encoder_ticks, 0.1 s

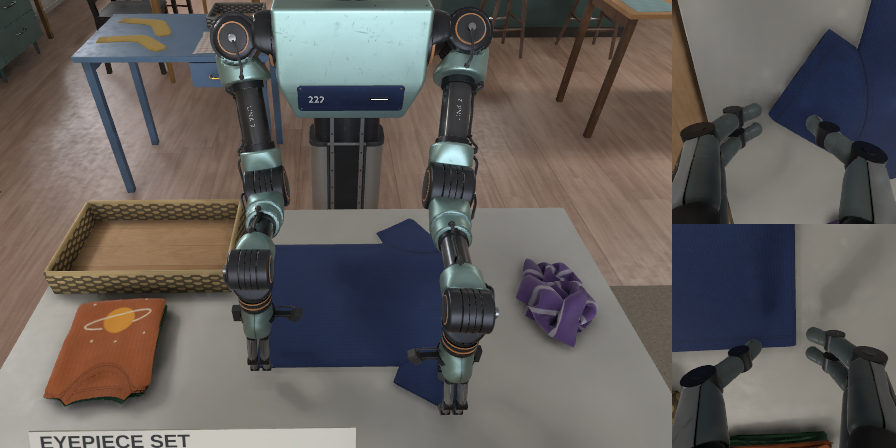R joints 21 -9 85 -9 -107 1, 527 -180 43, 0 0 -100, 100 0 0, 47, tips 0 -33 145, 12 31 146, -12 31 146. L joints 41 -7 55 -6 -96 5, 619 170 44, 0 1 -100, -100 0 0, 47, tips 0 33 145, 12 -31 147, -12 -31 147. Torso joints 751. Base. Camera 1090 -41 872, -75 1 -66, 1 100 0
2292,1948,3018,1951,835,2055,47,0,-33,145,12,31,146,-12,31,146,2513,1963,2669,1980,961,2099,47,0,33,145,12,-31,147,-12,-31,147,751,0,0,2048

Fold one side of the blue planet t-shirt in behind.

2292,1948,3015,1951,839,2055,47,0,-33,145,12,32,146,-12,32,146,2513,1963,2664,1980,965,2100,47,0,33,145,12,-31,147,-12,-31,147,751,0,0,2048
